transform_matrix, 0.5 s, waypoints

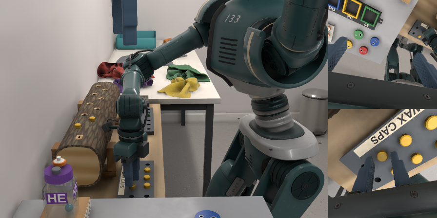R 387 69 44, 1 1 -100, -55 -84 -1, 28. L 416 347 482, 0 0 -100, 6 -100 0, 110. Base. Camera 465 975 571, -17 -93 -34, -98 18 0
right matrix: 0.837 -0.547 0.008 0.387 -0.547 -0.837 0.005 0.069 0.003 -0.009 -1.000 0.044; gripper: 0.028
left matrix: 0.998 0.064 0.004 0.416 0.064 -0.998 -0.001 0.347 0.004 0.001 -1.000 0.482; gripper: 0.110
base: 0.000 0.000 0.000

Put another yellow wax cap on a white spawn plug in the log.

right matrix: 0.839 -0.545 0.008 0.387 -0.545 -0.839 0.001 0.069 0.006 -0.005 -1.000 0.029; gripper: 0.009
left matrix: 0.998 0.060 0.003 0.416 0.060 -0.998 -0.001 0.347 0.003 0.002 -1.000 0.482
